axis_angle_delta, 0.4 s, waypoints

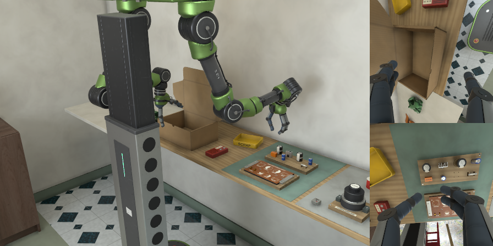R 545 -250 990, 0 0 -100, 0 -100 0, 36, tips 0 -27 146, 12 26 147, -12 26 147. L 264 229 1023, 50 3 -87, -87 -4 -50, 126, tips 0 75 145, 12 -74 147, -12 -74 147. Base. Camera -881 -1316 1721, 58 73 -36, 77 -64 -5

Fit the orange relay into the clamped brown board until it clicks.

right position: 0.2 1.3 -11.2; rotation: 0.01 0.06 1.00 1.1; thumb: 0.0 0.0 0.0; index: 0.0 0.0 0.0; middle: 0.0 0.0 0.0
left position: 0.1 0.0 0.0; rotation: 0.64 0.77 0.00 0.1
base: 0.0 0.0 0.0
